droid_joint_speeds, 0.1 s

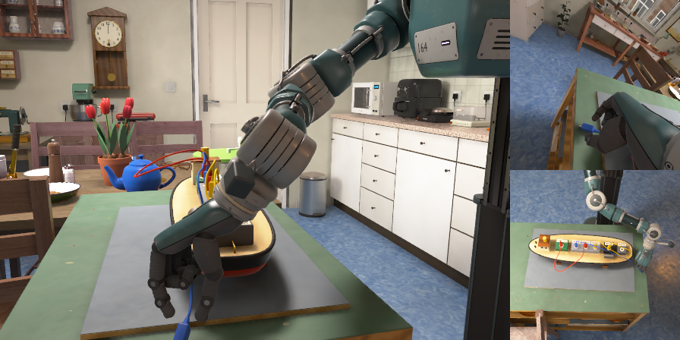R joints 55 -17 -87 57 17 -81 101, 528 256 875, 3 10 -99, 95 -31 0, 13, tips 15 27 125, 15 67 125, 6 43 74, -10 40 66, -21 39 59. Torso joints 806. Camera 496 734 1136, -11 -98 -19, -99 11 0

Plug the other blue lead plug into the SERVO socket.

[0.00, 0.00, 0.00, 0.00, 0.00, 0.00, 0.00, 0.86, 0.000, 0.000, 0.000, 0.000, 0.000, 0.000, 0.000, 0.000, 0.000, 0.000, 0.000, 0.000, 0.000, 0.000, 0.000, 0.000]
